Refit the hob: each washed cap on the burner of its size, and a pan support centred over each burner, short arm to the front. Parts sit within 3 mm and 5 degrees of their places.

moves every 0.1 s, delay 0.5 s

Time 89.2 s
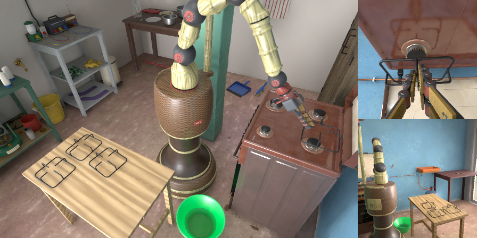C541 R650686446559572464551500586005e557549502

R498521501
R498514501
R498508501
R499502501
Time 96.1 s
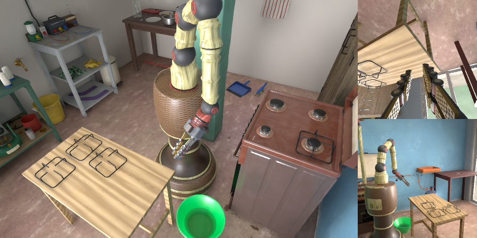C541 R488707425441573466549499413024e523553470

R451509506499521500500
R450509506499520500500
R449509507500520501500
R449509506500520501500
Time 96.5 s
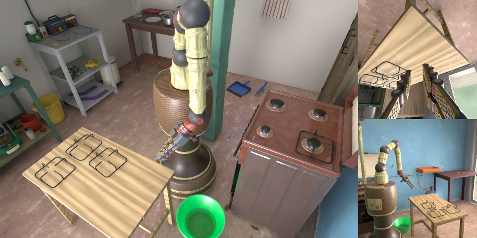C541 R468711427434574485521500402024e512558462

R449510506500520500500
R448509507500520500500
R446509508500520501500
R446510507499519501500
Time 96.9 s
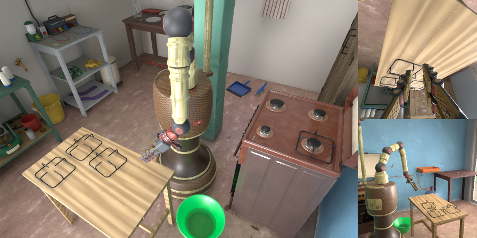C541 R447716429433574505492500400024e497563455

R451513506499516501500
R459515505500514501500
R474516504500510501500
R487515502499506501500
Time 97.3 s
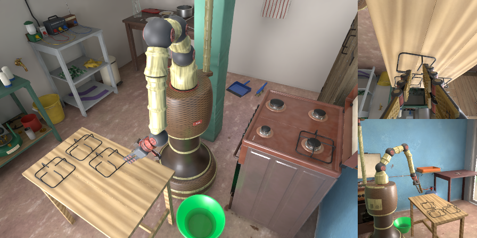C541 R425721432438574525463501407024e480570451

R497509501
R500502501
hold
R500498501500500500500
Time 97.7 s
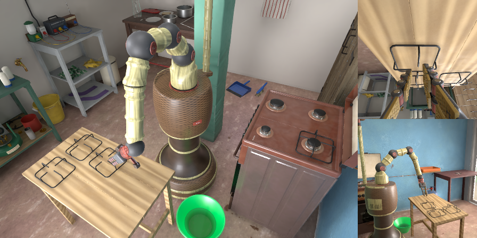C541 R405728435446574540441501419024e461582448

hold
hold
hold
hold
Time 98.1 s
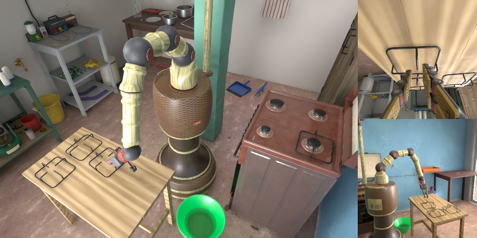C541 R404731435446574541439500420024e460584448

R502498501
hold
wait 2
R497510504
R494520506
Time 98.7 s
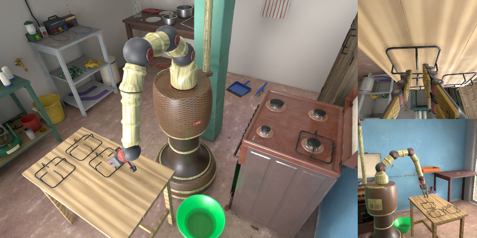C541 R404731435446574541439500421024e460584448

R492526508
R492523506
R495518505
R498510504
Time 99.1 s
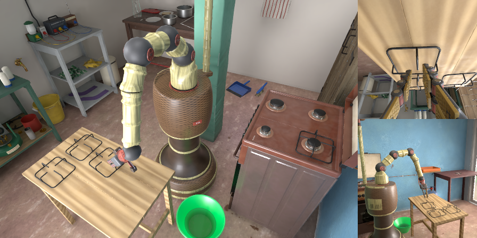C541 R404731435446574541439500420024e460584447

R500503502
R500500501
hold
R500499501500500500476
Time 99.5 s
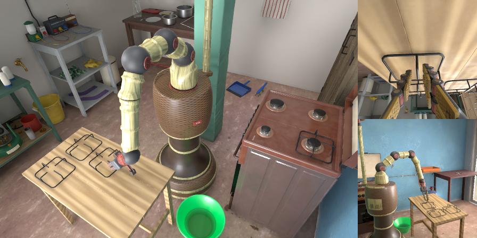C541 R401741437446574541439500421024e456593446

hold
hold
hold
hold
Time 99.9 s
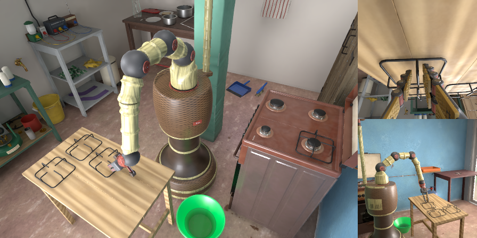C541 R400744438446574541439500421024e455595445

hold
hold
hold
hold
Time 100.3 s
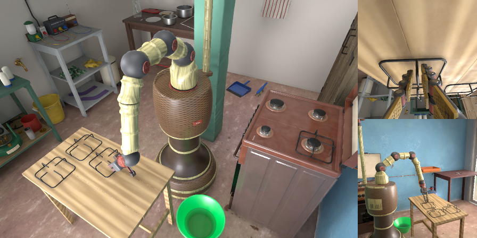C541 R400744438446574541439500421010e455596445

hold
hold
hold
R501487502
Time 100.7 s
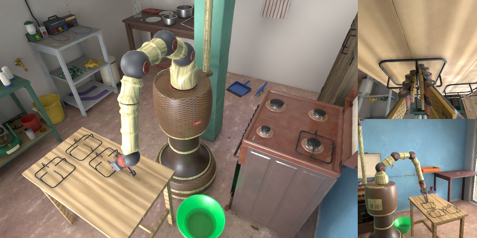C541 R400744438446573541439500421005e455596445

R501476502500499499500
R501461500500497500500
R506455500500494500500
R522458497500489501500
R538468496501485501500
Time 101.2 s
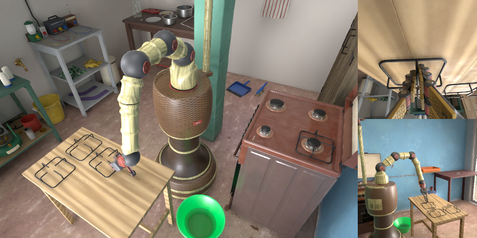C541 R400744438446573541439499420005e455596445

R545477495502483501500
R544483494501482500500
R542486495500481500500
R541487496500481500500
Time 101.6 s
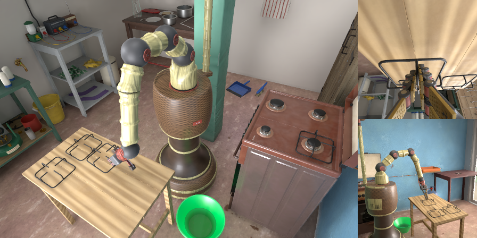C541 R401731437445574537443499418005e458583450

R541487495500481500500
R540487495501481500500
R539487495501481500500
R539487495500482500500
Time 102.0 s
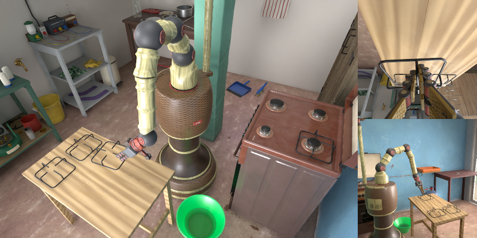C541 R418721435437574523465499406005e473570453

R538488496500482500500
R538488496500481500500
R538488495500481500500
R538488495500481501500
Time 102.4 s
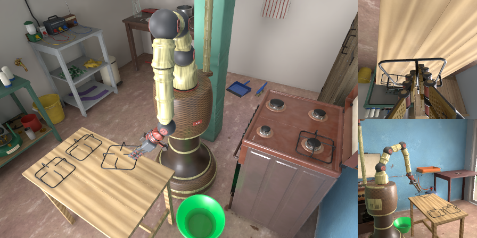C541 R435716432433574504494499400005e487563457

R537488495500481501500
R537488496500481500500
R537487496500481500500
R536488496500481500500
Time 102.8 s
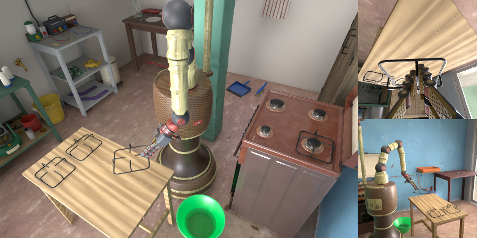C541 R452711430434574485521500402005e498557462

R533489496500483500500
R529490497500485500500
R521492498499489500500
R514494499499492500500
